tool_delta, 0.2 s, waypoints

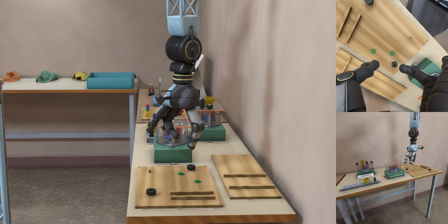R 43 373 1405, -1 100 1, -62 -1 79, 51, tips 0 -46 172, 30 124 157, 0 28 160, -30 124 157. Camera 484, 0 20 98, 100 0 0

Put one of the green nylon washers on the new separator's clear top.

R500499535501500492485t500510486i500500500m500495500r500500500
